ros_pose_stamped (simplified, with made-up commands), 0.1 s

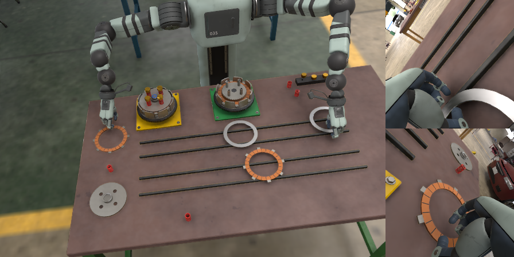R 420 -504 24, -1 0 -100, 97 -25 -1, 14, tips 14 21 90, 14 58 91, 5 36 63, -8 34 55. L 591 349 6, -1 0 -100, -100 0 1, 14, tips 14 -21 90, 14 -58 92, 5 -36 62, -8 -34 55. Base. Camera 1333 -166 1052, -63 -1 -78, 9 99 -9
right_pose: {position: {x: 0.4201, y: -0.5035, z: 0.0239}, orientation: {x: -0.792, y: -0.610, z: 0.002, w: 0.002}}
right_gripper: {position: 0.0137}
right_thumb: {thumb_x: 0.0139, thumb_y: 0.0212, thumb_z: 0.0902}
right_index: {index_x: 0.0143, index_y: 0.0585, index_z: 0.0912}
right_middle: {middle_x: 0.0053, middle_y: 0.0364, middle_z: 0.0627}
right_ring: {ring_x: -0.0081, ring_y: 0.0341, ring_z: 0.0552}
left_pose: {position: {x: 0.5912, y: 0.3492, z: 0.0059}, orientation: {x: 0.706, y: -0.708, z: -0.004, w: 0.001}}
left_gripper: {position: 0.0140}
left_thumb: {thumb_x: 0.0141, thumb_y: -0.0206, thumb_z: 0.0904}
left_index: {index_x: 0.0141, index_y: -0.0581, index_z: 0.0915}
left_middle: {middle_x: 0.0052, middle_y: -0.0363, middle_z: 0.0616}
left_ring: {ring_x: -0.0084, ring_y: -0.0339, ring_z: 0.0551}
base: {forward: 0.0000, left: 0.0000, turn_left: 0.000}

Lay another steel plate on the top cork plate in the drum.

right_pose: {position: {x: 0.4202, y: -0.5035, z: 0.0238}, orientation: {x: -0.792, y: -0.610, z: 0.002, w: 0.002}}
right_thumb: {thumb_x: 0.0139, thumb_y: 0.0212, thumb_z: 0.0903}
right_index: {index_x: 0.0143, index_y: 0.0586, index_z: 0.0912}
right_middle: {middle_x: 0.0060, middle_y: 0.0365, middle_z: 0.0622}
right_ring: {ring_x: -0.0081, ring_y: 0.0341, ring_z: 0.0553}
left_pose: {position: {x: 0.5912, y: 0.3488, z: 0.0083}, orientation: {x: 0.706, y: -0.708, z: -0.004, w: 0.001}}
left_gripper: {position: 0.0161}
left_thumb: {thumb_x: 0.0141, thumb_y: -0.0186, thumb_z: 0.0904}
left_index: {index_x: 0.0141, index_y: -0.0601, index_z: 0.0915}
left_middle: {middle_x: 0.0052, middle_y: -0.0363, middle_z: 0.0624}
left_ring: {ring_x: -0.0084, ring_y: -0.0340, ring_z: 0.0551}
base: {forward: 0.0001, left: 0.0000, turn_left: 0.000}
